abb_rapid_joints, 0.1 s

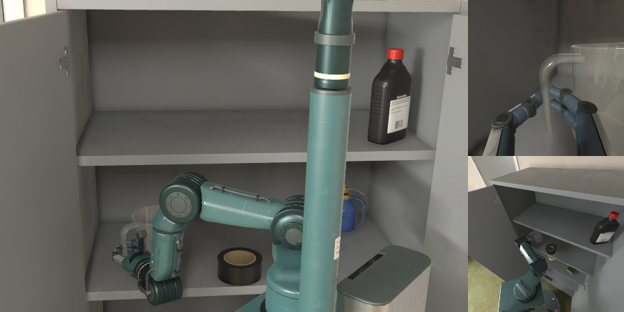R joints 53 -77 74 101 -137 87 -93, 624 -71 85, 94 -33 1, -33 -94 0, 4, tips 0 -10 122, 10 9 123, -10 9 123. Torso joints 964. Camera -444 832 786, 59 -74 -32, -78 -63 2
MoveAbsJ [53.4,-77.0,74.4,100.7,-137.1,86.8,-93.4], vmax, fine, tool0;
g_MoveTo 4.3;
Set_thumb [0.0,-9.7,121.8];
Set_index [9.7,8.6,123.3];
Set_middle [-9.7,9.4,122.9];
Set_torso [964.1];

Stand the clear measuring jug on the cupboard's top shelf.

MoveAbsJ [53.1,-76.8,73.9,101.2,-137.0,86.7,-95.0], vmax, fine, tool0;
g_MoveTo 0.0;
Set_thumb [0.0,12.5,108.3];
Set_index [9.7,-10.4,113.3];
Set_middle [-9.7,-8.3,114.1];
